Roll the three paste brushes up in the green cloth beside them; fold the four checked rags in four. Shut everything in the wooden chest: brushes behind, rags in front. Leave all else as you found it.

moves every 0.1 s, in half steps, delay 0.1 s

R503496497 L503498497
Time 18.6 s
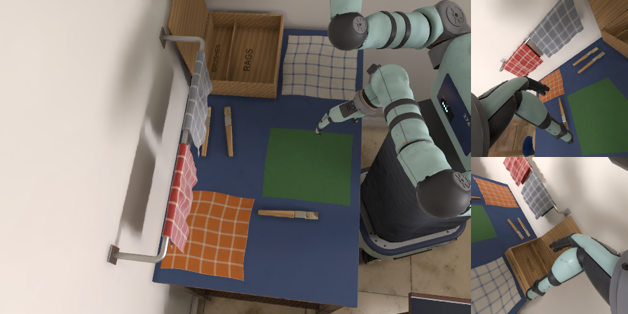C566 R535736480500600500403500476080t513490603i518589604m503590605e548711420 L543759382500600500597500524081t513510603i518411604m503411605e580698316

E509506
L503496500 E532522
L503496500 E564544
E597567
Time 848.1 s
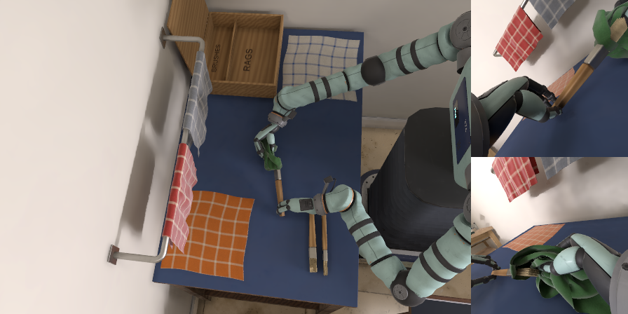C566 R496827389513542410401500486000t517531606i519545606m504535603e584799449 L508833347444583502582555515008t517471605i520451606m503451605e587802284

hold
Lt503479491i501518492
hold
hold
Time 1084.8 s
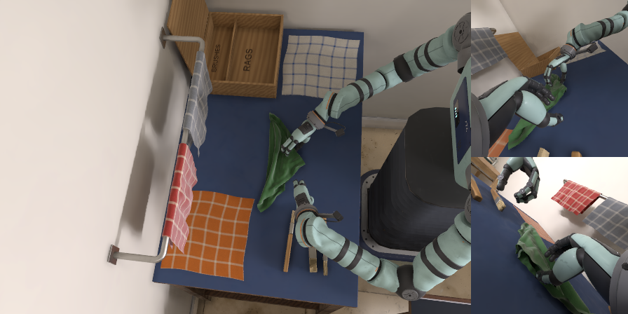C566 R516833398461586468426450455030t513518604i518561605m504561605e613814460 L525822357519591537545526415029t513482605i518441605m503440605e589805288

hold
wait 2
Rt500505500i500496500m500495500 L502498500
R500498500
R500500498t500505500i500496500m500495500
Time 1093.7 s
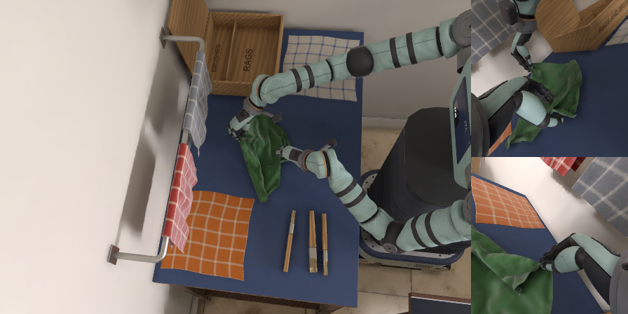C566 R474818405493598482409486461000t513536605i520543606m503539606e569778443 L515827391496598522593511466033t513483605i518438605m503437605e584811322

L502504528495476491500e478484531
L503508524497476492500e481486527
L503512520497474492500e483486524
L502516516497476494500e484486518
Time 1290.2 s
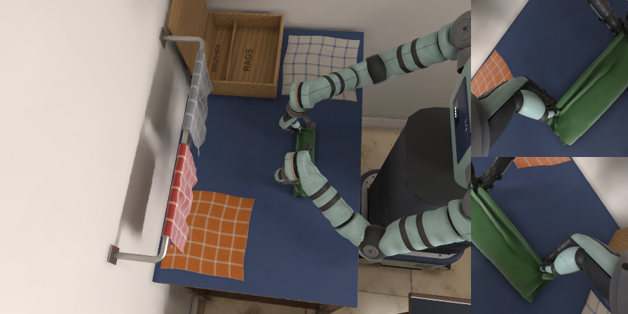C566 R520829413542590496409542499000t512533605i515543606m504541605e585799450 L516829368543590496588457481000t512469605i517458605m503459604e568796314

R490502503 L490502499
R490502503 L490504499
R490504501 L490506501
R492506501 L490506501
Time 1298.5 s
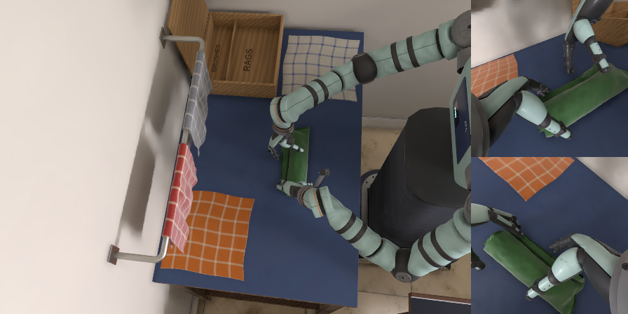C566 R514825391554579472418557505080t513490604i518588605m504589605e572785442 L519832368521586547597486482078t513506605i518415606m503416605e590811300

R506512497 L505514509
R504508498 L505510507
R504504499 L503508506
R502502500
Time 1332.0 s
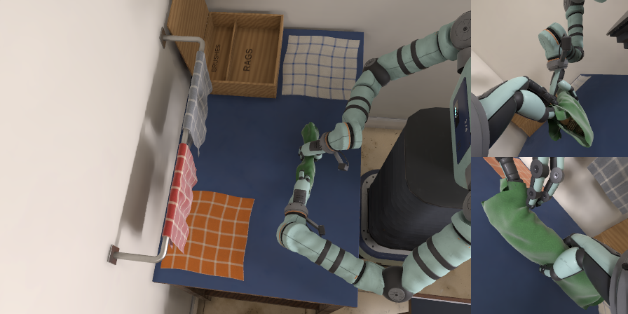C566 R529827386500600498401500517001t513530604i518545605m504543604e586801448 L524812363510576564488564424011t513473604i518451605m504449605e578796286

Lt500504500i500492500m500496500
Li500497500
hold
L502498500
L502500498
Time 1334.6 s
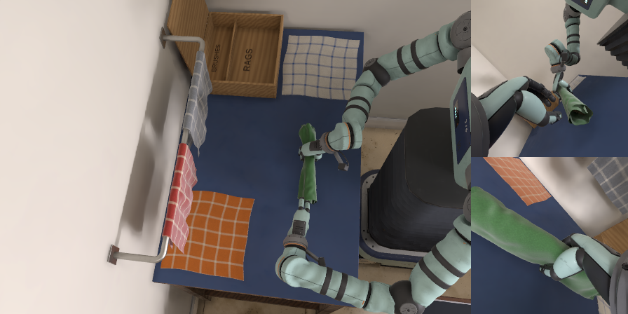C566 R529827386500600498401500517001t513531604i518545605m504543604e586801448 L522810341510576564488564424020t513477604i518444605m504444605e582791277

R502490504498502500500 L504494499498496500500
R501484504496502502500 L504490499496492501500
R499480506496502502500 L506488497494488501500
R497476508494504503500 L506484497494486501500
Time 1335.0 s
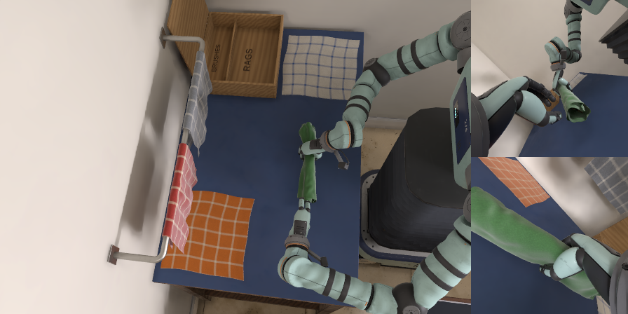C566 R529824387499600496402499518001t513531604i518545605m504543604e586801448 L522809340506578562493562422020t513477604i518444605m504444605e584791274

R497474508493504505500 L505484495492482499500
R497472510493504505500 L505482495492480499500
R496470513493506505500e495494511 L507482495492480501500
R496470513492504503500 L505482495490480501500
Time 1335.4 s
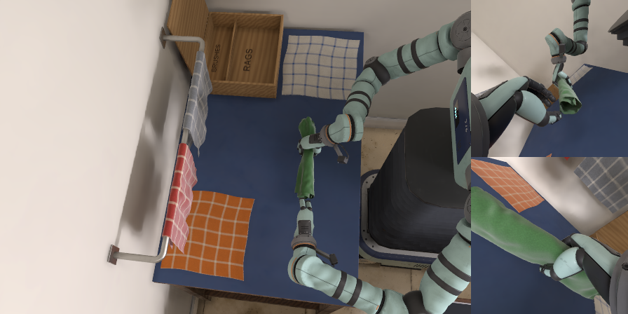C566 R528819389495599491403497522001t513531604i518545605m504543604e586800450 L523806339498582557504557418020t513477604i518444605m504444605e589790269

R494472517494504503500 L505482495490480499500
R493472521497504504500 L507484495492480497500
R493472525 L509482495492480497500
R492472531498502502500 L509482493492480497500
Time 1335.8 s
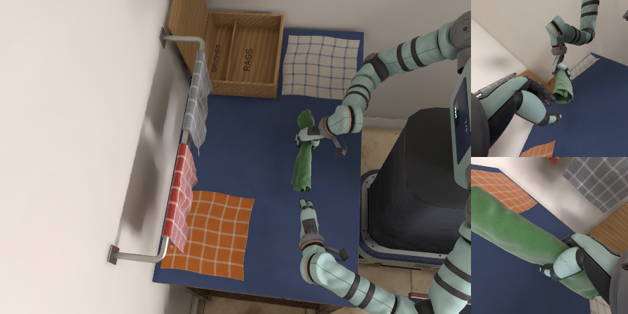C566 R526813393493599488403496524001t513531604i518545605m504543604e586799453 L524803337491586549518550416020t513477604i518444605m504444605e594786264

R492472533498502502500 L507482495491480495500
R490472536500502502500 L507484495491480495500e510482483
R488472536501502504500 L509484495491480495500e510480483
R490472534501504504500 L509484495489480495500
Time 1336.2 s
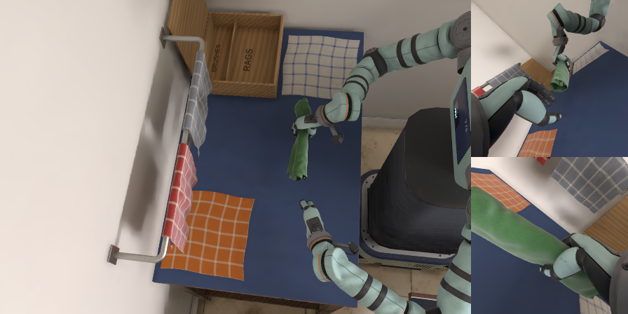C566 R523808400491599488404494526001t513531604i518545605m504543604e585798457 L525800335487590542534543416020t513477604i518444605m504444605e597782259

R490472536 L507482495489480495500
R490472536500502502500e495484525 L507484495491480495500
R490472536 L509484495491480495500
R490472536500502502500 L509482495491480495500
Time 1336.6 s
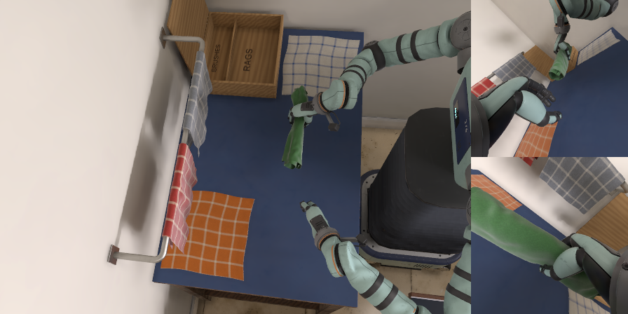C566 R520802408489599488404493528001t513531604i518545605m504543604e585795462 L526797333485593532548536420020t513477604i518444605m504444605e598773254

R490472536500502502500 L507482493491480495500
R490472536500502502500 L507484493489480495500
R490474536501502504500 L507484495489480495500
R490474534 L508484497492480497500
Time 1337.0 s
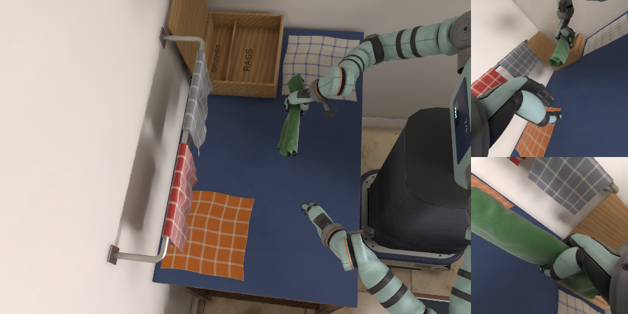C566 R517797415487598488405491529001t513531604i518545605m504543604e584793466 L527794331484596523561528426020t513477604i518444605m504444605e598766252

R492474531500502502500 L507484495492482497500
R493478527498504502500 L507486495491484495500
R495482523 L506490497494488497500
R496486517 L504492499496492499500
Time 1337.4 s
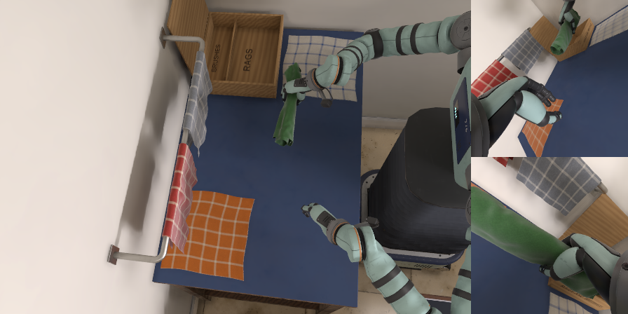C566 R515792421486598488405490531001t513531604i518545605m504543604e584790469 L528792330484598515571522433020t513477604i518444605m504444605e598761251

R499490510 L504492499498494498500
R501492506
hold
hold
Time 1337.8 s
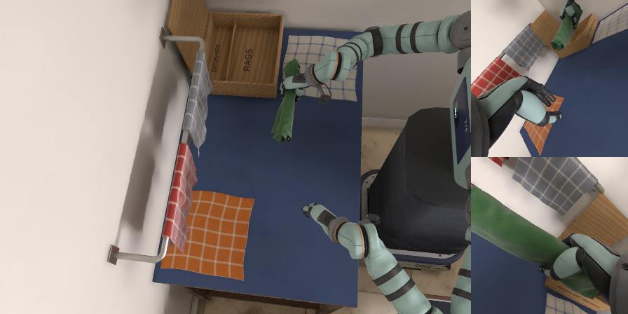C566 R514791422486598488405490531001t513531604i518545605m504543604e584790470 L528792330485598514573521435020t513477604i518444605m504444605e597760251

hold
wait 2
B501499500
B502497500
B503496500
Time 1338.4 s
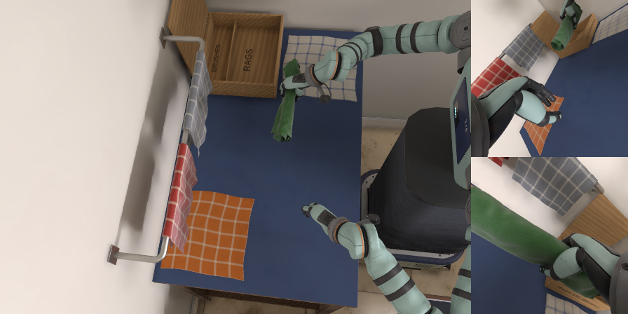C566 R514791423486598488405490531001t513531604i518545605m504543604e584790470 L528792330485598514573521435020t513477604i518444605m504444605e597760252

R502498504 B504495500
B505494500
B506493500
B506492500
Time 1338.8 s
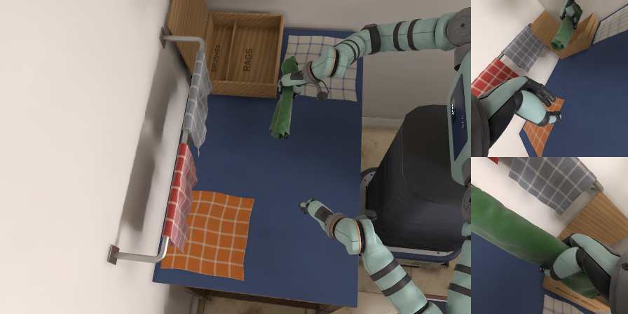C566 R512791426486598488405490531001t513531604i518545605m504543604e582790473 L526792333485598514573521435020t513477604i518444605m504444605e595760254

B506492500
B506493500
B506493500
B506492500
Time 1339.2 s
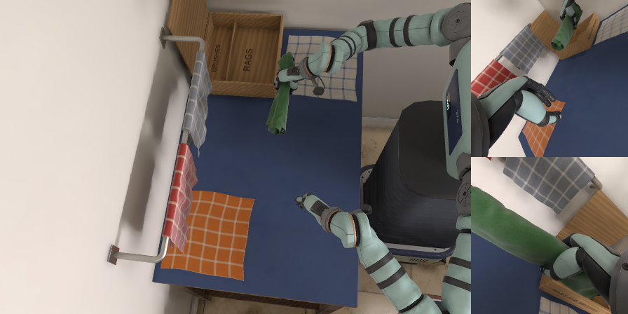C566 R510791429486598488405490531001t513531604i518545605m504543604e580790477 L524791337485598514573521435020t513477604i518444605m504444605e593760258

B506492500
B505494500
B505495500
B504495500
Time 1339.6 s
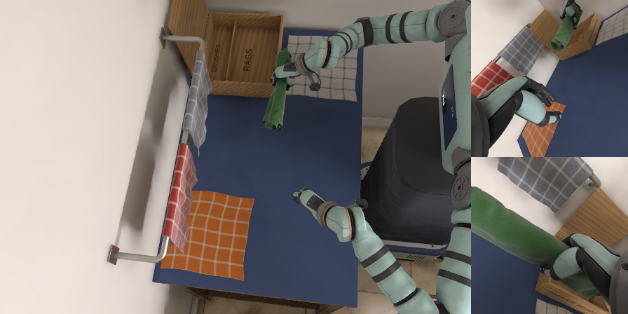C566 R508792433486598488405490531001t513531604i518545605m504543604e578790480 L522791340485598514573521435020t513477604i518444605m504444605e591760261

B503496500
B502497500
hold
hold
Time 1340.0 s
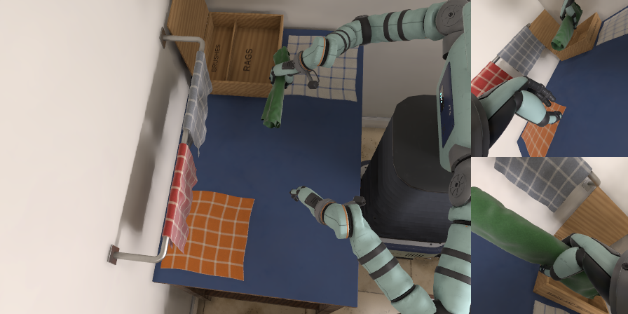C566 R507792434486598488405490531001t513531604i518545605m504543604e577790481 L521791342485598514573521435020t513477604i518444605m504444605e590760263

B501499500
B502497500
B503496500
B504495500
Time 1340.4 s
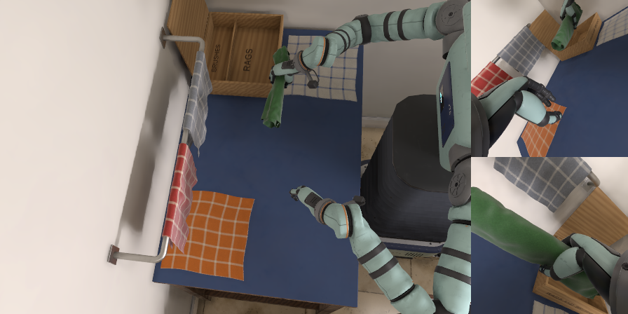C566 R507791435486598488405490531001t513531604i518545605m504543604e576790482 L521792342485598514573521435020t513477604i518444605m504444605e589760264

B505494500
B506493500
B506493500
B506492500
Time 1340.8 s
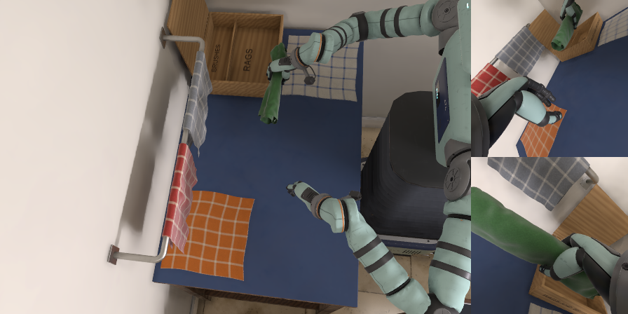C566 R504792439486598488405490531001t513531604i518545605m504543604e574790486 L518792346485598514573521435020t513477604i518444605m504444605e587760267

B506492500
B506493500
B506493499
B505494500
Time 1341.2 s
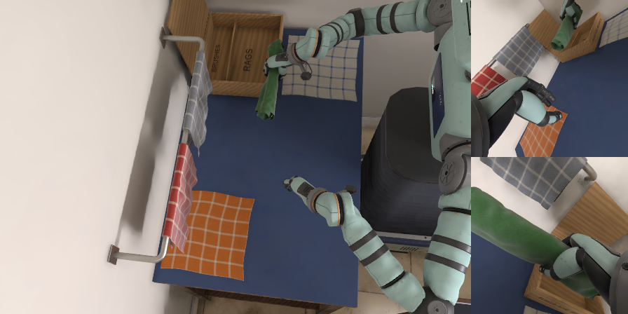C566 R502791442486598488405490531001t513531604i518545605m504543604e572790489 L516791350485598514573521434020t513477604i518444605m504444605e585760271

B504495500
B503496500
B502497500
hold
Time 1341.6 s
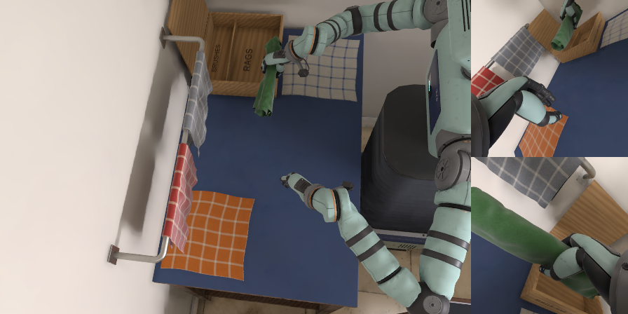C566 R501791444486598488405490531001t513531604i518545605m504543604e571790491 L515792352485598514573521434020t513477604i518444605m504444605e584760273

hold
hold
R502498500 L502498500
R502510502e498524488 L502510502e494490497
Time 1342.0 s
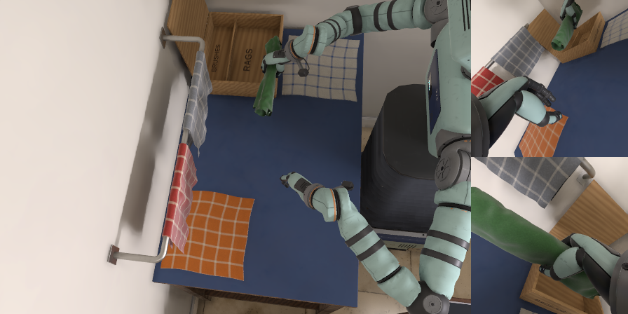C566 R501792444486598488405490531001t513531604i518545605m504543604e571790491 L515792352485598514573521434020t513477604i518444605m504444605e584760273

R500528502e499556474 L500528502e489484495
R500542502500500498500e497578464 L500540502500500498500e487492496
R500544500e499584458 L500544500e489500495
R502538500500500502500e499586446 L502538500e492500497
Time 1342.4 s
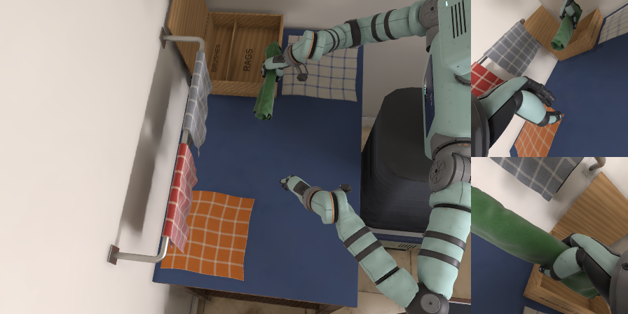C566 R501801444487598488405491531001t513531604i518545605m504543604e571805484 L515801352486598514573520434020t513477604i518444605m504444605e582758271

R504522501e496584426 L504524501500500502500e494492499
R506502501e503560413 L506504501e496486501
Re506526439 Le498490500
hold
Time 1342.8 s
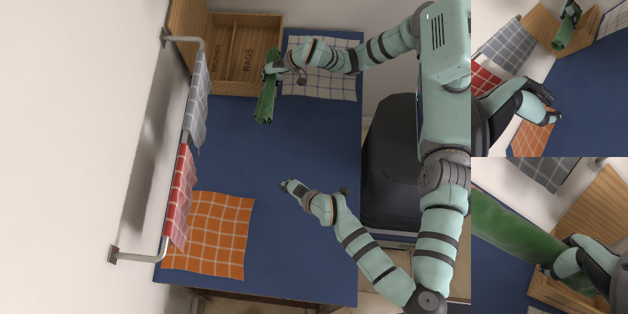C566 R501804444486598488405491531001t513531604i518545605m504543604e572819468 L515804352485598514573521434020t513477604i518444605m504444605e581755271

R504496501 L504498501
hold
hold
hold
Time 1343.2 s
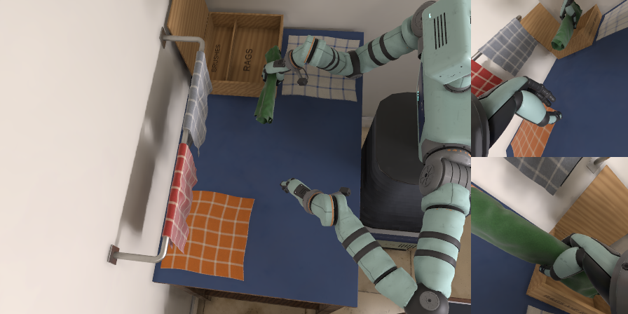C566 R501804444486598488405490531001t513531604i518545605m504543604e572818468 L515804352485598514573520434020t513477604i518444605m504444605e581755271

hold
R501496504
R497496508e497494521
R492496515
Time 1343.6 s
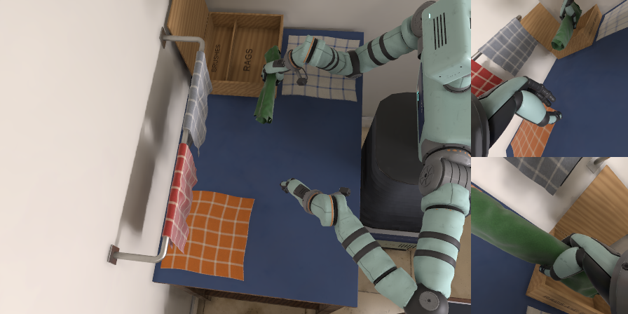C566 R501804445486598488405490531001t513531604i518545605m504543604e571818470 L515804352485598514573521434020t513477604i518444605m504444605e581755271

R488496520
R485496526
R482496531500500502500
R477496537
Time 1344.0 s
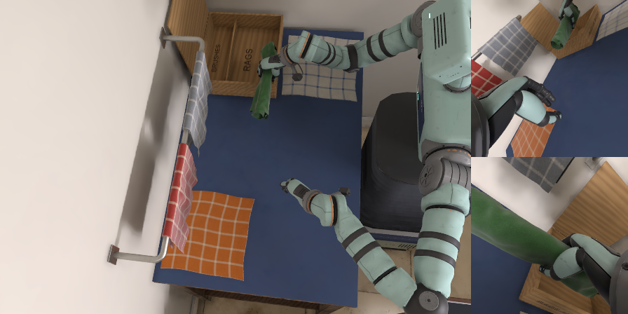C566 R497804450486598488405490531001t513531604i518545605m504543604e570816475 L515804352485598514573520434020t513477604i518444605m504444605e581755271

R475496540
R475496540
R473494540
R473494542
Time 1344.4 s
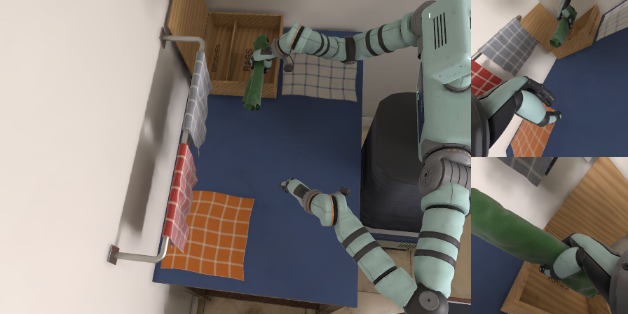C566 R490803459486598488405490531001t513531604i518545605m504543604e569812481 L515804352485598514573520434020t513477604i518444605m504444605e581755271

R475496540
R475496540
R475494540
R473494540
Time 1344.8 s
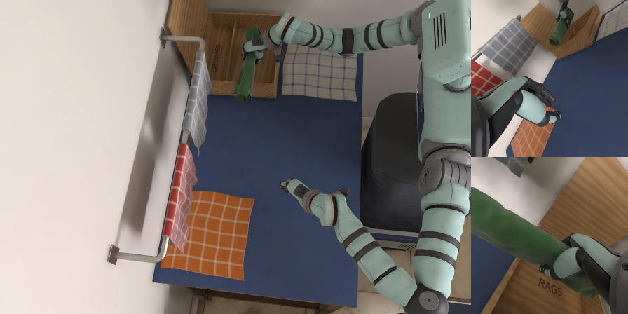C566 R484803467486598488405490531001t513531604i518545605m504543604e567809486 L515804352485598514573520434020t513477604i518444605m504444605e581755271

R473494540
R475496540
R475496540
R475496540
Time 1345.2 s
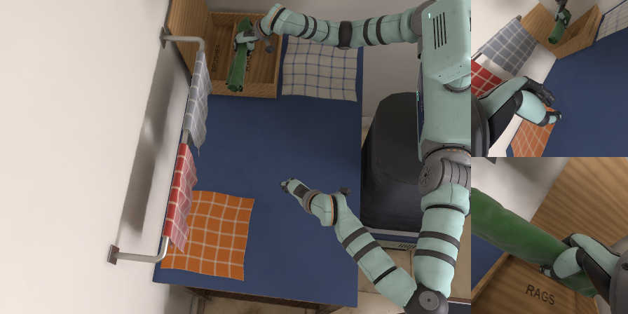C566 R477803476486598488405490531001t513531604i518545605m504543604e565804490 L515804352485598514573520434020t513477604i518444605m504444605e581755271

R473498540
R473500538
R473500538
R473502538
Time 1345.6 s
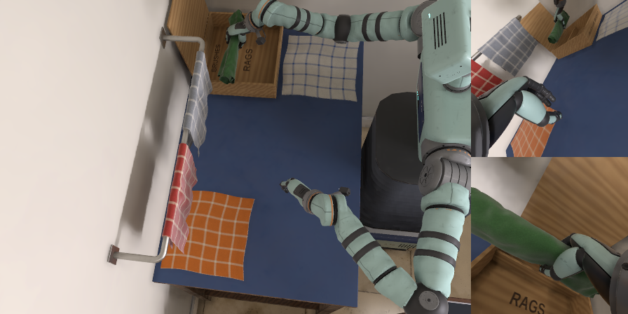C566 R470804484486598488405490531001t513531604i518545605m504543604e563799492 L515804352485598514573520434020t513477604i518444605m504444605e581755271

R473502538
R473502538
R472502536
R476502533
